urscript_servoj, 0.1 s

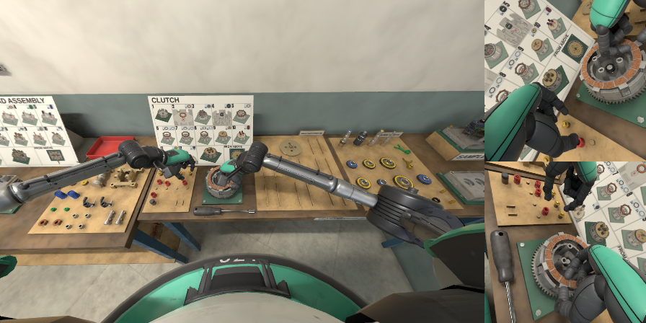R joints 39 29 -67 105 38 -66 25, 392 21 65, -14 -3 -99, 74 66 -13, 5, tips 17 32 107, 18 59 108, 6 45 63, -10 42 56, -22 42 51. L joints 49 64 -74 108 59 -40 13, 446 192 79, -1 0 -100, -80 60 1, 20, tips 15 -22 125, 15 -71 126, 6 -44 75, -10 -40 66, -21 -39 60. Torso joints 410. Base. Head -3 51. Camera 80 -4 595, 62 -3 -78, -5 -100 0
servoj([0.6887, 0.5095, -1.1627, 1.8261, 0.6694, -1.1449, 0.4423]) # right
rq_move(241) # right
set_thumb([0.017, 0.032, 0.107]) # right
set_index([0.018, 0.059, 0.108]) # right
set_middle([0.006, 0.045, 0.063]) # right
set_ring([-0.010, 0.042, 0.056]) # right
set_little([-0.022, 0.042, 0.051]) # right
servoj([0.8519, 1.1105, -1.2906, 1.8914, 1.0211, -0.6895, 0.2228]) # left
rq_move(201) # left
set_thumb([0.015, -0.022, 0.125]) # left
set_index([0.015, -0.071, 0.126]) # left
set_middle([0.006, -0.044, 0.075]) # left
set_ring([-0.010, -0.040, 0.066]) # left
set_little([-0.021, -0.039, 0.060]) # left
set_torso([0.410])
set_base([0.000, 0.000, 0.0000])
set_head([-0.0514, 0.8884])

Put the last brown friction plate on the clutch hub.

servoj([0.6810, 0.5133, -1.1652, 1.8249, 0.6598, -1.1318, 0.4397]) # right
rq_move(255) # right
set_thumb([0.018, 0.035, 0.105]) # right
set_index([0.019, 0.053, 0.105]) # right
set_ring([-0.010, 0.042, 0.057]) # right
set_ring([-0.010, -0.041, 0.066]) # left
set_little([-0.021, -0.039, 0.059]) # left
set_base([0.000, 0.000, 0.0001])
set_head([-0.0526, 0.8859])
